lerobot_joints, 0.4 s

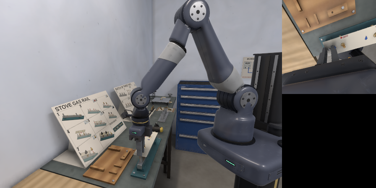R joints 14 40 101 0 38 -152, 447 -98 94, 1 0 -100, -67 -74 0, 15. Torso joints 546. Base. Camera 631 390 438, -36 -91 -20, -93 37 -2
{"j1.pos": 14.3, "j2.pos": 40.1, "j3.pos": 101.3, "j4.pos": 0.2, "j5.pos": 38.3, "j6.pos": -152.0, "grip.pos": 14, "t1.pos": 546.0, "forward.pos": 0.0, "left.pos": 0.0, "turn_left.pos": 0.0}

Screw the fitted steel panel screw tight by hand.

{"j1.pos": 14.2, "j2.pos": 40.0, "j3.pos": 101.4, "j4.pos": 0.1, "j5.pos": 38.3, "j6.pos": -151.9, "grip.pos": 0, "t1.pos": 546.0, "forward.pos": 0.0, "left.pos": -0.2, "turn_left.pos": 0.0}
